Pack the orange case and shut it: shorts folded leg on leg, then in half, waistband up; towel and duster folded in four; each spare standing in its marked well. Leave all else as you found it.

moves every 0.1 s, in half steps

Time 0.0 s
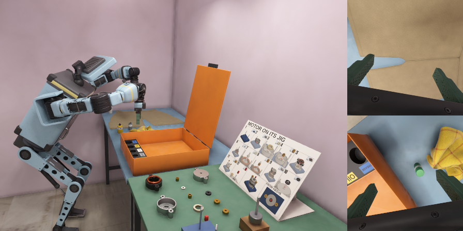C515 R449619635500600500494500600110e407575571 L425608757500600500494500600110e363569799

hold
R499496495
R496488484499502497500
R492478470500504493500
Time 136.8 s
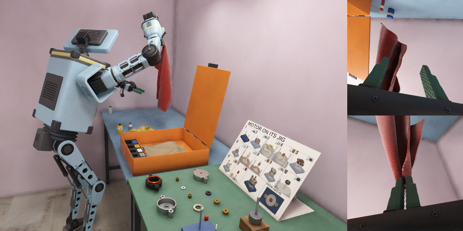C515 R483497697538574555418500557005e471511614 L447587719593531481520500598059e330576768

L507502500499502497500
L517502498
L529506498499504497500
L539506497499508497496
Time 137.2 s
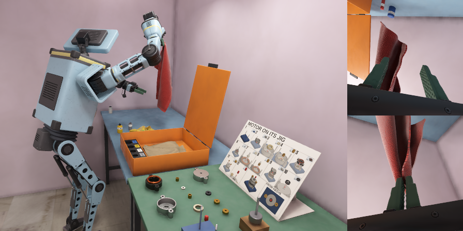C515 R483497697538574555418500557005e471511614 L452588719593529479522500597059e333576767

L547510495499510497500
L550510494499510497497
L552510490499512497500
L551508488499512497500
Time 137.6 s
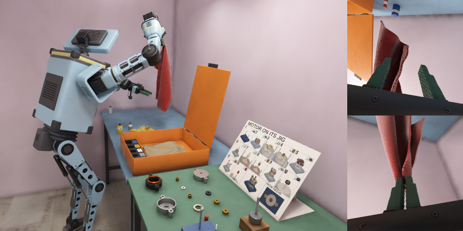C515 R483497697538574555418500557005e471511614 L463590717592527470531500595052e341572765

L551508488499510497500
L550508485499510497496
L550508485
L548508484501502498500
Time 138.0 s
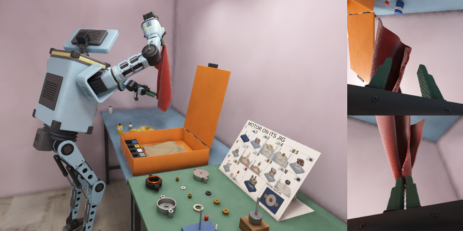C515 R483497697538574555418500557005e471511614 L474592714590526465536500593048e352566760

L545510482
L539506483500500500497
L528504488
L518502492
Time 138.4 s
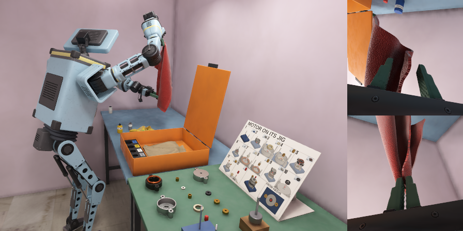C515 R483497697538574555418500557005e471511614 L481593711590525465536500593045e360565755

L509502496
hold
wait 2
L500500500500500500495
hold
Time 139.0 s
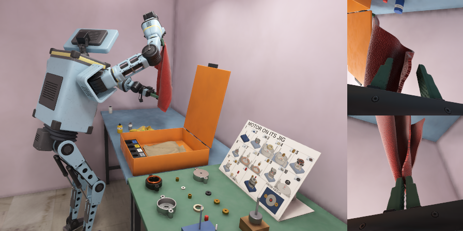C515 R483497697538574555418500557005e471511614 L482593710590525465536500593041e362565754

hold
hold
L500500500500500500489
hold
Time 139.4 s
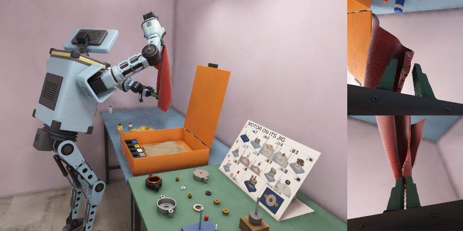C515 R483497697538574555418500557005e471511614 L482593710590525465536500593029e362564754

hold
hold
L498500499500500500487
hold
L500500500
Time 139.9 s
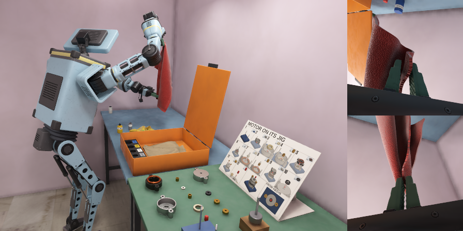C515 R483497697538574555418500557005e471511614 L482593710590525465536500593016e361565754

hold
L500500500500500500491
hold
hold
hold
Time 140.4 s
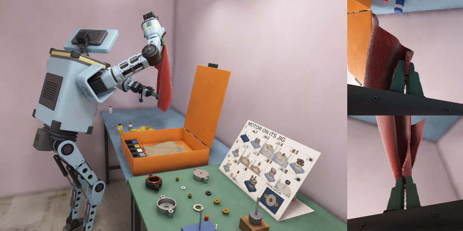C515 R483497697538574555418500557005e471511614 L482593710590525465536500593005e361565754

L500500500500500500495
hold
hold
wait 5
R500500500499504502500 L495496504501500503500
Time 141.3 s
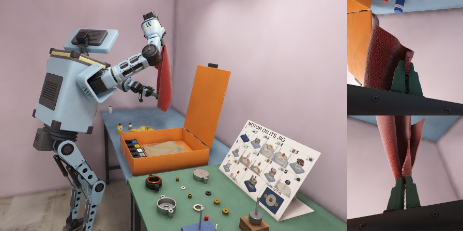C515 R483497697538574555418500557005e471511614 L482593710590525465536500593003e361565754

R499500502499508502500 L489492512503502506500
R498498503496514502500 L481486521506504510500
R500498504495518504500 L475480527506506513500
R500500504494524506500 L469478535507506516500
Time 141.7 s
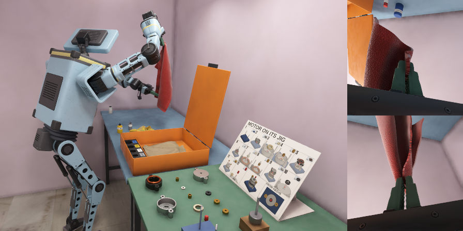C515 R483497698541577550424499565005e469509617 L479590714587532463539500592003e361549756

R498500503493526508500e478472522 L464476539509506517500
R498500503492528507500e474468517 L460476542509506517500
R497500505493528505500 L459476543508506518500
R496500507494528506500 L459480543510508519500e494408458
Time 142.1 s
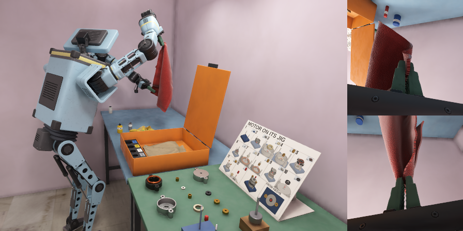C515 R483497699546581536438500579005e464503622 L470585723581544462543500590003e360521749

R496502507493528508500e472474525 L460486542510508519500e490434469
R494504506494528510500e469472522 L459488543510506519500e485448478
R493506505496528511500e474482525 L456488544511506518500e483458486
R492512507497528514500e481492529 L455490543512506519500e474474497
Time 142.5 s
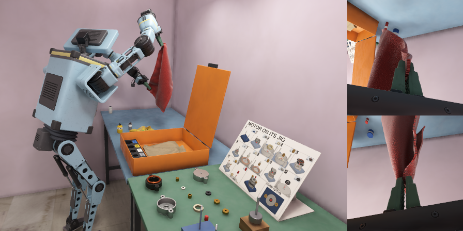C515 R482498700546586523456499590005e458499627 L461582732572558462547499588003e357509744

R492518509498526515500e482492524 L455490543512506519500e472480509
R492524509497526514500e485494519 L453492547511506518500e470488513
R489526507498526512500e488498521 L453492547511506518500e471488514
R486530508498526515500e490500517 L452492544511506518500e472490512
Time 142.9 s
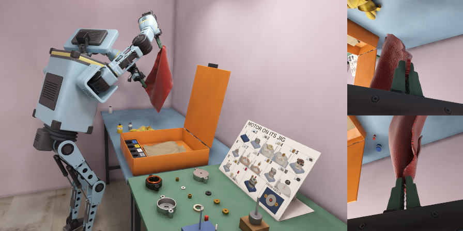C515 R479502702540591513474497597005e455498632 L451580742562570464551499586003e350506747

R489536507497526514500e491500516 L452494544511506518500e475492511
R489536507497526514500e496504516 L453490547511506518500e473494510
R488540509497526514500e499510518 L452492544512508519500e476496509
R488542509498526515500e502512517 L451496541512508519500e478496510
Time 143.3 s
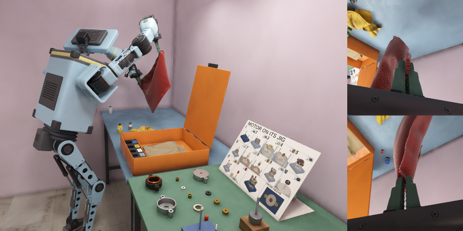C515 R477511704531595504493498600005e454499636 L440579751550580468555499583003e344504750

R486540508498526515500e501510514 L452494539511506518500e478498510
R486542508498526515500e502512513 L453492538511506518500e478498510
R487544511498524515500e503510511 L453494533511506518500e482500508
R487542511503524515500e506508501 L454492532512506516500e480496507
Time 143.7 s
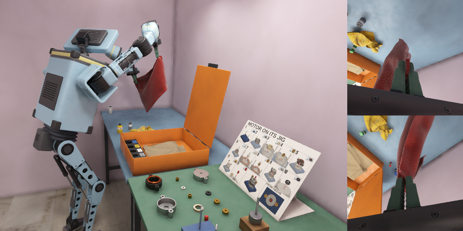C515 R474520706520598498512499599005e454501639 L430577759538588473559499581003e339503752

R487546511505524515500e516514493 L456494533512506516500e477500508
R485550510507524516500e525522489 L456494533511504513500e479500509
R485554510509522517500e528524488 L457494531511504513500e479498509
R487558511509522517500 L455494530513506514500e479500509
